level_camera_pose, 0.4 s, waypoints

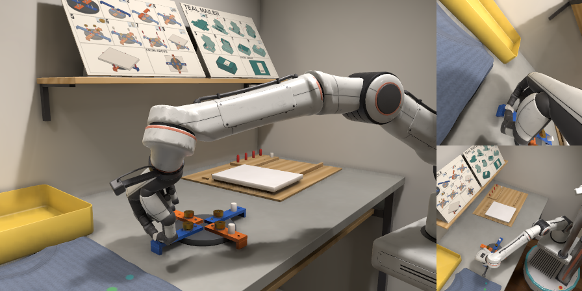R -126 335 724, 20 97 16, -63 0 78, 2, tips 24 49 154, 26 81 157, 9 63 92, -14 58 83, -31 59 75. Base. Camera 358, 0 18 98, 100 0 0
R469584431520597516437500578002t500500500i500500500m500500500r500500500l500500500 B500500500

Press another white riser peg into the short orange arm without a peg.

R469584431521596517437500578000t501505498i501494497m500500499r499502497l500501499 B500499500
